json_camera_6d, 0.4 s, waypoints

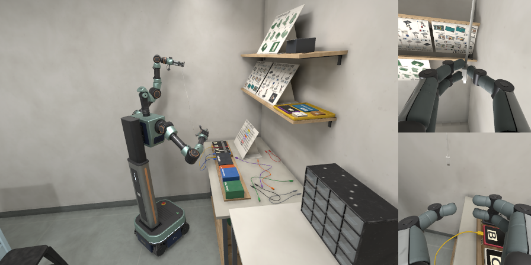R 25 2 2094, -7 -5 100, 92 -38 5, 23, tips 0 -21 129, 12 20 131, -12 20 131. L -158 -639 1944, 96 15 22, -16 -33 93, 3, tips 0 11 145, 12 -7 147, -12 -10 146. Base. Camera 1800, -8 -93 -35
{"right": {"position": [0.025, 0.002, 2.094], "rotation": [-0.381, -0.922, -0.075, 0.922, -0.385, 0.048], "gripper": 0.023, "thumb": [0.000, -0.021, 0.129], "index": [0.012, 0.020, 0.131], "middle": [-0.012, 0.020, 0.131]}, "left": {"position": [-0.158, -0.639, 1.944], "rotation": [-0.211, 0.931, 0.299, -0.156, -0.334, 0.930], "gripper": 0.003, "thumb": [0.000, 0.011, 0.145], "index": [0.012, -0.007, 0.147], "middle": [-0.012, -0.010, 0.146]}, "base": [0.000, 0.000, 0.000]}

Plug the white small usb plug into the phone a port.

{"right": {"position": [0.025, 0.002, 2.094], "rotation": [-0.380, -0.922, -0.076, 0.922, -0.385, 0.048], "gripper": 0.024, "thumb": [0.000, -0.020, 0.129], "index": [0.012, 0.020, 0.131], "middle": [-0.012, 0.019, 0.131]}, "left": {"position": [-0.157, -0.639, 1.944], "rotation": [-0.211, 0.931, 0.299, -0.157, -0.334, 0.929], "gripper": 0.000, "thumb": [0.000, -0.001, 0.140], "index": [0.012, 0.003, 0.143], "middle": [-0.012, 0.001, 0.142]}, "base": [-0.029, 0.013, 0.211]}
